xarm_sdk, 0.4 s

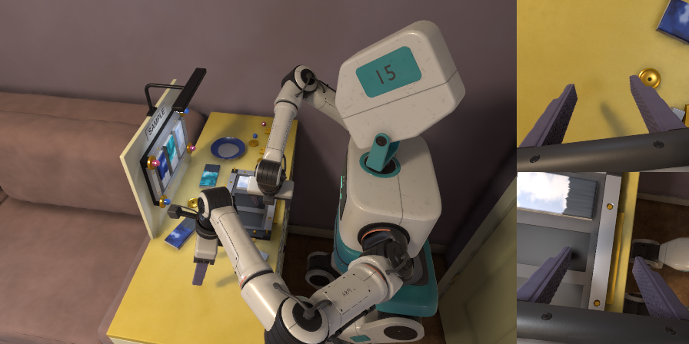R 349 -36 34, 2 -41 -91, -100 -3 0, 87. L 491 257 82, 24 6 -97, 22 -98 0, 75. Base. Camera 241 694 884, 15 -71 -69, -98 -20 0
right.set_servo_cartesian([348.6, -35.6, 34.3, -179.7, -24.0, -88.3])
right.set_gripper_position(575)
left.set_servo_cartesian([491.4, 257.5, 82.4, -179.8, -14.6, 12.5])
left.set_gripper_position(498)
base.move(0.0, 0.0, 0.0)

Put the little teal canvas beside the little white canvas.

right.set_servo_cartesian([350.5, -36.7, 53.4, -179.7, -24.0, -88.3])
